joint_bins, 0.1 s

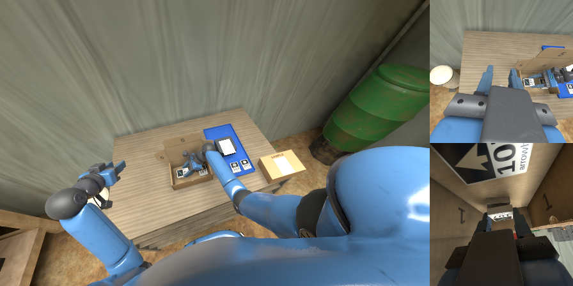R joints -12 18 74 41 -83 100, 534 29 846, 0 67 -74, -100 1 1, 49. L joints 21 -1 145 25 -94 -17, 490 272 1122, 80 -14 -58, -17 -98 0, 36. Torso joints 712. Base. Head -17 52. Camera 102 -22 1631, 59 -18 -79, -29 -96 0

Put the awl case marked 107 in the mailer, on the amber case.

128 128 126 128 129 127 124 128 128 128 128 128 128 98 128 128 128 128 128 128
